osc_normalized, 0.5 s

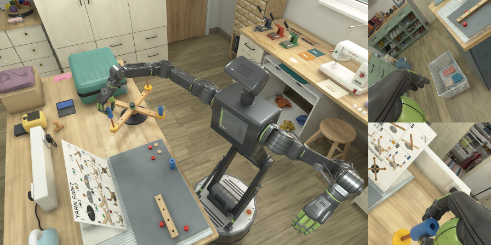R 476 -551 216, -1 1 -100, 100 -7 -1, 22, tips 15 28 124, 24 65 125, 6 65 125, -10 43 56, -22 42 51. L 200 473 206, 0 1 -100, -98 17 0, 96, tips 15 12 123, 21 -106 124, 4 -106 125, -13 -107 122, -28 -104 102. Base. Camera 814 460 1150, -46 -52 -72, -75 66 0

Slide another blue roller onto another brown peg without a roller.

[0.002, -0.002, -0.079, 0.004, -0.011, 0.000, 0.86, 0.000, 0.000, 0.000, 0.000, 0.000, 0.000, 0.001, 0.006, 0.005, 0.000, 0.000, 0.000, 0.000, 0.000, 0.000, 0.000, 0.000, 0.000, 0.000, 0.000, 0.000, -1.00, 0.000, 0.000, 0.000, 0.000, 0.000, 0.000, 0.000, 0.000, 0.000, 0.000, 0.000, 0.000, 0.000, 0.000, 0.000, 0.000, 0.000, 0.000]
